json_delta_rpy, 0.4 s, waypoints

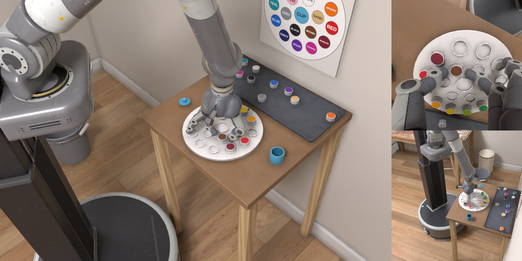R 502 -16 843, -1 2 -100, -76 65 2, 34, tips 0 -30 175, 30 98 174, 0 27 178, -30 98 175. Base. Camera 312 -786 1687, 10 69 -72, 98 -21 -7

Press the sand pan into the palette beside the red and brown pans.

{"arm": {"position": {"x": 33.5, "y": 12.9, "z": 21.8}, "rotation": {"roll": 0.0, "pitch": -0.1, "yaw": -0.5}, "grip": 0.29, "thumb": {"thumb_x": 0.0, "thumb_y": -6.1, "thumb_z": 1.0}, "index": {"index_x": 0.0, "index_y": 24.4, "index_z": -16.0}, "middle": {"middle_x": 0.0, "middle_y": 5.0, "middle_z": -0.1}, "ring": {"ring_x": 0.0, "ring_y": 23.8, "ring_z": -16.0}}, "base": {"forward": 0.1, "left": 0.0, "turn_left": 0.0}}
